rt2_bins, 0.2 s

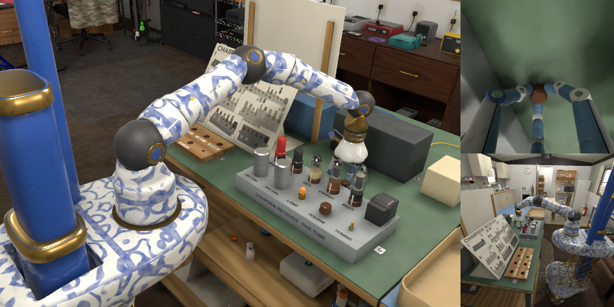R 616 -162 817, -1 0 -100, 71 -71 0, 23, tips 0 -17 146, 19 11 146, -17 11 146. Base. Camera -355 -711 1528, 59 63 -51, 74 -67 3

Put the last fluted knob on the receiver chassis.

0 128 128 139 128 128 128 239 128 128 128 128 128 128 128 128 128 128 128 128
